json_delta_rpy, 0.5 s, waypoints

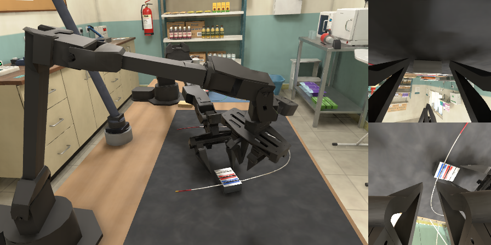R 462 -279 123, -6 27 -96, -73 64 23, 22. L 398 -157 18, 34 -66 -67, 89 45 1, 66. Camera 439 -779 450, -21 89 -42, 98 21 -4

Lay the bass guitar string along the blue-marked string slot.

{"right": {"position": {"x": -1.2, "y": -12.5, "z": 8.6}, "rotation": {"roll": 0.0, "pitch": 0.2, "yaw": -0.1}}, "left": {"position": {"x": -23.7, "y": 43.8, "z": 76.1}, "rotation": {"roll": -0.3, "pitch": -0.4, "yaw": -0.4}}}
